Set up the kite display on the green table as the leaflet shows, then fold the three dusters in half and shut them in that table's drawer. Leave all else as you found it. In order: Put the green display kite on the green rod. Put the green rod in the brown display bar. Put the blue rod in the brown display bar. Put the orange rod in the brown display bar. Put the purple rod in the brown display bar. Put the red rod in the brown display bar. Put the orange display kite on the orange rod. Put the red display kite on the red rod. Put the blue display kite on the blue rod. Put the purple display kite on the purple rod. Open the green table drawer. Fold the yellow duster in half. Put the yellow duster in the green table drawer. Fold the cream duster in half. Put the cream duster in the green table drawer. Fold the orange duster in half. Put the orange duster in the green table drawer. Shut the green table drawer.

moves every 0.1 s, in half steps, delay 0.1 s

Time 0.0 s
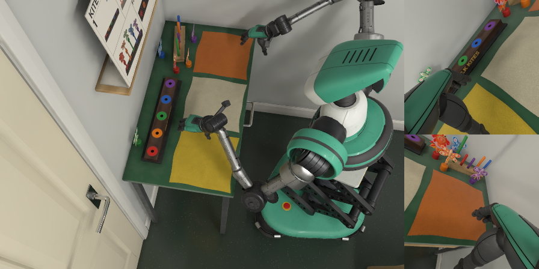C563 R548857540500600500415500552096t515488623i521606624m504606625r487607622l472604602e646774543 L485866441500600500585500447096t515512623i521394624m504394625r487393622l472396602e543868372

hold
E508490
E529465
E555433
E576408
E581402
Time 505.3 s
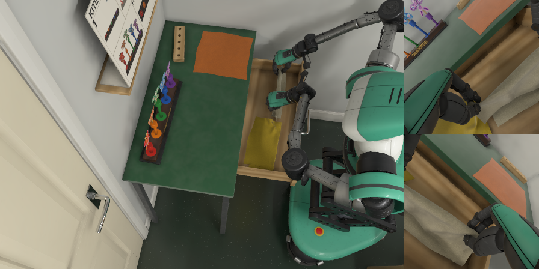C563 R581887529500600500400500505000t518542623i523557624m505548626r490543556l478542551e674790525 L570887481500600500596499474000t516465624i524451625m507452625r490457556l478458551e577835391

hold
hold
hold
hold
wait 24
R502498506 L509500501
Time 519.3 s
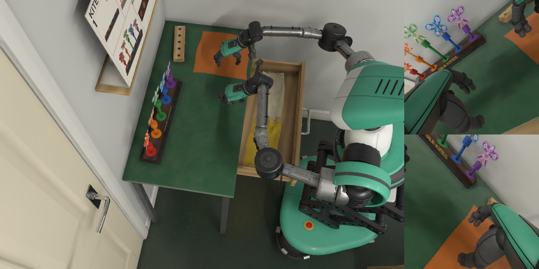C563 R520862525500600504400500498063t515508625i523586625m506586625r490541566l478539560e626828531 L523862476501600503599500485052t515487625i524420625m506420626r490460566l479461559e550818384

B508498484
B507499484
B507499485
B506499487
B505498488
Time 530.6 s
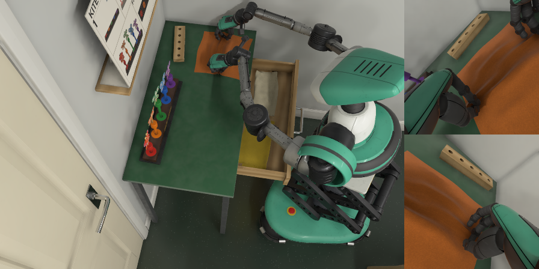C563 R517879575499600504403499523012t516534624i523575626m506546625r490540566l479539560e617832534 L508880527501600503592500460003t515465623i522458623m506437623r490459557l479459552e543824431

Rt499506500 Lt502490497r500499499
Lr500499499
Rt500507499 Lm500501500r500498499
Rt500509499
Rt500507498i500498500m500499499
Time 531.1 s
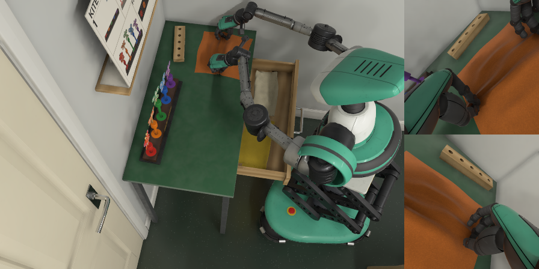C563 R517879574500600504403499523010t515536625i523576626m506547625r490540566l479539560e617832534 L508880527501600503592500460002t514465623i522457623m506439623r490458556l478458551e543824431

Rt500512496i500495499m500496498r500500498l500500499 Lt502490497
R499502501t500507497i500496499m500500499 L500498500t502494498i501498501m500498500r500501501l500500501
R500496500t500492500i500502500m501514501r500500499 L500494500t501506501i503484504m500490502r500502504l501501503
R500492500t499477501i500507501m501523501r500500501 L500490500t501519502i503470504m500483502r500502508l501502507
R501490499t499475500i500508500m501528500l500500501 L500488500t500523502i501470502m500483502r500502508l500502505
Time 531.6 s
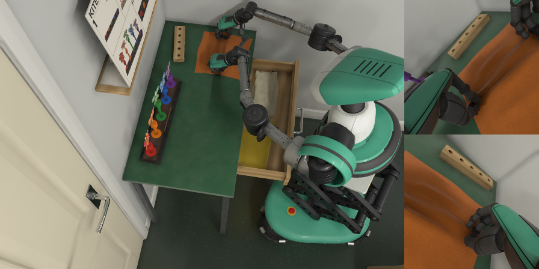C563 R517878575500600504403499523012t516537624i523574625m507554626r490540565l479539559e617832534 L508879527501600503592500460010t515466623i524449626m506434625r490458558l479459553e542824431

R503490500499500499500t499481499m499523499 L501488499i500477498m500489500l500501503
R503492500 L500488497i499487498r500500502l500500502
R500494500t500496500 L499492499r500500502
Rm500501500 Lr500500501l500500502
Rm500499500
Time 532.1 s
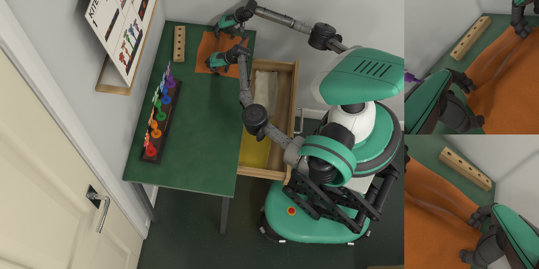C563 R517877575500600503403500523052t515514624i523580625m506581625r490540566l479539560e617831534 L508876527501600503592500460052t515487625i524420626m506420625r490460565l478460558e542823430

hold
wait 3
R496500501t500503500i500497501m500497501 L497500500t500496500i500503500m500503500
R492500503t500505499i500498500m500498500 L494500503t500495500i500502500m500502500l501500500
R489498503t501515498i500493500m500494499r500500498l500501498 L492500503t501485498i499507499m500507499r500500498l501500499
R490498501t500503500i500498500m500498500r500500501l501500500 L493500501t500497500i500502500m500501500r499500500l501500500
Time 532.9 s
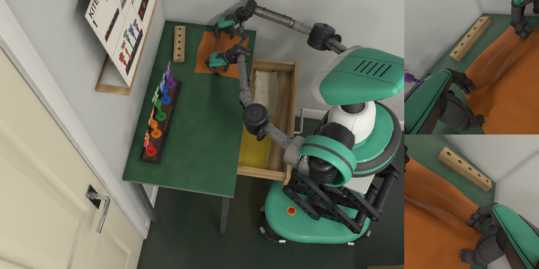C563 R516877575500600503403500523048t515516624i523579625m506579626r490540566l479539560e615830534 L508877527501600503592500460048t515484625i524421626m506421625r490460566l478461559e542823431

R490502501t500497500r500500501 L496502501t500503500r500500501l500500501
R492506503501502499500i500502500l500500501 L497506503501502501500r500500501
R493506501t500496500m500501500 L497508503i500499500
R494506500 L496508499
R497504500
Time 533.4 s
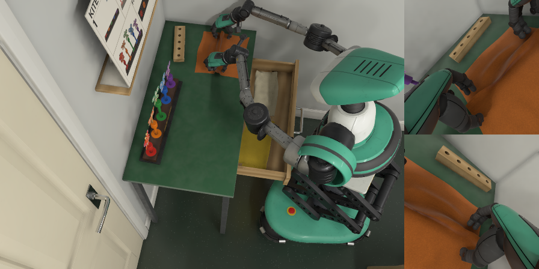C563 R514878576501600503403500524045t515517624i523577625m506577626r490540566l479539560e611829532 L506878528501600504592501460046t515483624i524423626m506423625r490460566l479461560e543823431

hold
hold
R501500501 L500500500
R501502501 L500502500
R500504500 L501504501
R500504500
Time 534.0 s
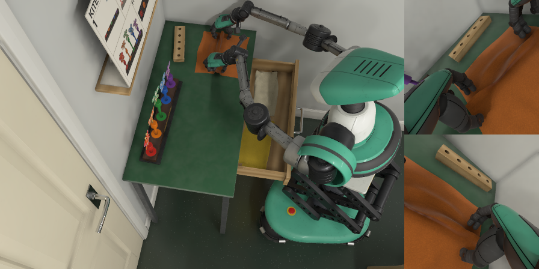C563 R513878576501600504403500524046t515517624i523577625m506577625r490540566l478539560e611829531 L506878528501600504592501460046t515484624i523423626m506423625r490460566l479461560e543824431

R500504500 L500502500
L500502500
hold
Ri501501500
hold
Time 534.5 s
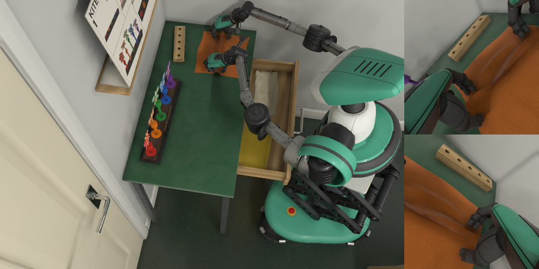C563 R513879576501600504403500524046t515517624i524577625m507577625r490540566l478539560e611829531 L506879528501600504591501460046t515484624i523423626m506423625r490460566l479461560e544824432

hold
L500502500
R501504499i500501501
L500504500
hold
Ri501501500
R500506500
L500504500
hold
Rt500502500i500497500m500497500 Lt500497500i500503500m500502500
Rt500505500i500495500m500495500 Lt500495500i500505500m500505500
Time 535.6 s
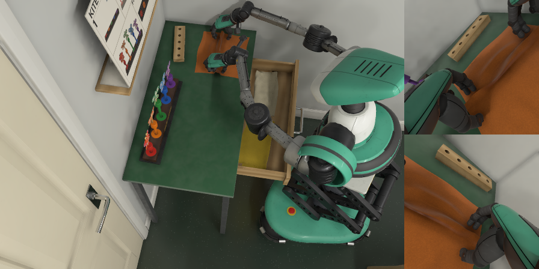C563 R513879576500600504403499524046t515516624i524577625m506577625r490540566l478539560e611830531 L506879528501600504591501460046t515483624i523423626m506422625r490460566l479461560e544824432

Rm500495500 Li500506500
Rt500504500i500495500m500495500 L499506499i500506500m500505500
Rt500503500i500494500m500495500 Lt501495500i500506500m500505500
Rt500503500m500495500 L497504500i500506500m500504500
Rt500503500i500498499m500495500 Li500506500m500505500
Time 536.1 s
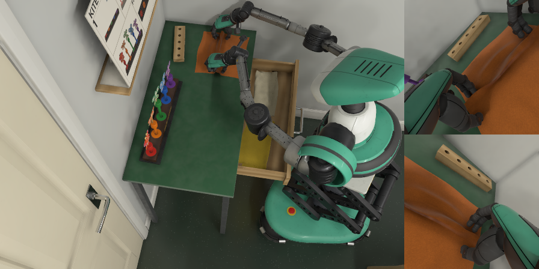C563 R513879576500600504403499524036t515522624i524575626m506570625r490540566l478539560e611829531 L506879528501600504591500460037t515482624i523431626m506429625r490460566l479461560e544824432

Rt500503500m500495500 Lt500494500i500506500m500505500
Rt500503500m500495500 Lt500498500i500506500
Rt500504500i501500500m500495500 Li500506500m500505500
R500506500t500504500i500501500m500495500 Li500506499m500505500
Rt500504500m500495500 Li500506499m500505500
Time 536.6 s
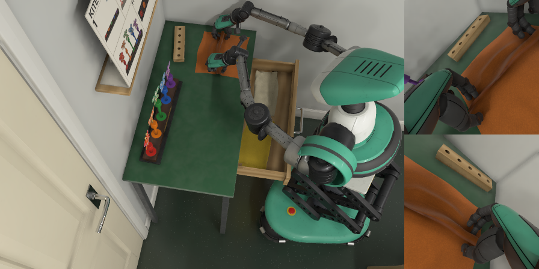C563 R513879576501600504403500524029t515525624i524575625m506563625r490540566l478539560e611829531 L506879528501600504591500460029t514482625i524440626m506436625r490460566l479461560e544824432

R500508500t500505500m500494500 Li500506500m500505500
Rt500505500m500494500 Lm500505500
R499506501t500506500m500494500 Li500505500m500505500
Rt500501499m500494499 Li500506499m500505500
Rt500501499m500494499 Lm500505500
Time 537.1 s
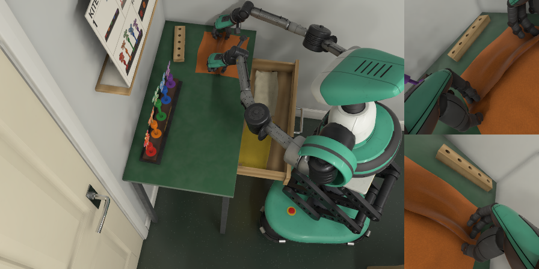C563 R514879576501600504403500524024t515526625i524575625m507554626r490540566l478539560e610829531 L506879528501600504591501460020t514481625i524449626m506444625r490460566l479461560e544824432

Rm500494499 L497506500i500504499m500505500
Rt500503500m500499500 Lm500506499
Rt501510498i500497500m499498498r500500499l501500499 Lm500506500
Rt501518495i499493499m499494496r500500497l501500497 Lt501489499i499503499m500503498
Rt502523493i499490498m499492495 Lt501481497i498506498m499506497r500500497l500500498
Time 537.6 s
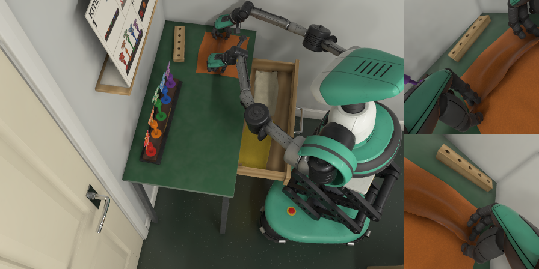C563 R513879576501600504403500524018t515528624i524574625m506549624r490540566l479539559e610829531 L506879528501600504591501460014t515481625i524453625m507450626r490460566l479461560e544824432

Rr500500497l501500497 Lt502475494i497508496m499509494
R503504500t501512496m499494497r500500497l500500497 L499504499t502476494i497507497m499509496r500500497l501500497
Rt500512496i500496500m499493497 Lr500500497
R501504501500500500500m499492497r500500497l500500498 Lm499507497r500500497l501499498
R501506501t500512496i500497500m499491496r500500497l500501498 Lt502481494m499508496r500500497l501500498
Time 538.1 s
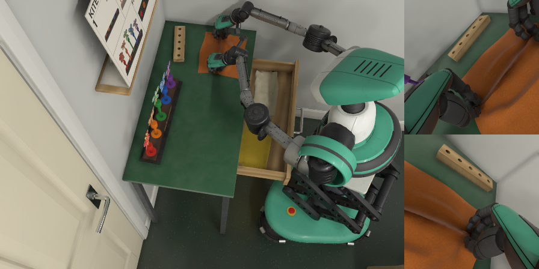C563 R513879576501600504403500524003t517539622i523566624m506547624r491540561l479539555e611830531 L506879528501600504592501460000t515469624i524455624m506454624r490460562l479461556e544824432

Ri500496500m499491496l500501498 Lr500500497l500500498
Rt500513496m500491496r499501498l500501498 Lt502480494m498508496l500500498
Rm501491496r499501498 L499506499m500508496r500499497l500500498
Ri499497499l500501499 Ll500499498
Rt499510496r500501499l500501499 Ll500499498
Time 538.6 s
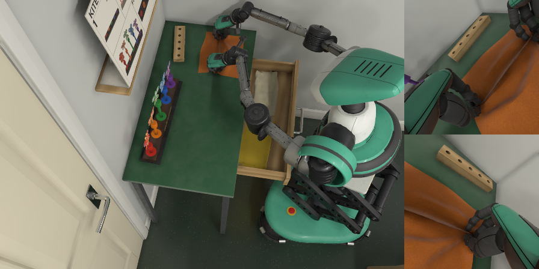C563 R513879575500600504403499523000t519543622i523563624m504545624r490541557l478541552e611830531 L506879528501600504592501460000t515469624i524455624m507455624r490460558l479460553e544824432

Rt498511496i499496499 Lr500499499
Rr500502499 Ll500499499
Lr499499499
Ri500496499 Lr499499499
Rt498511495
Lr500499499
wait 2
R501506501 L500504500
R501504501 L500502500
R503500503 L500500500
R503498503 L499498499
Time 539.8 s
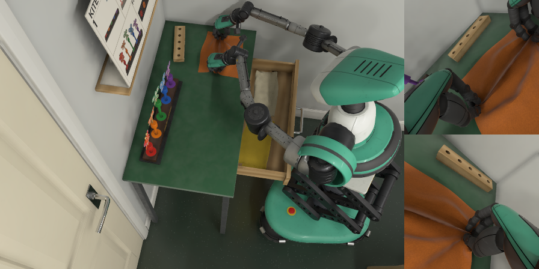C563 R513879576500600504403499523000t520543622i523563624m506545624r490543556l478542551e611830531 L506879528501600504592501460000t516469624i524455624m507455625r490457556l478458551e544824432

R501494501 L499494499
R501492501 L501492499
R501488501 L501488499
R500486500 L500486500
R500484500 L499484499
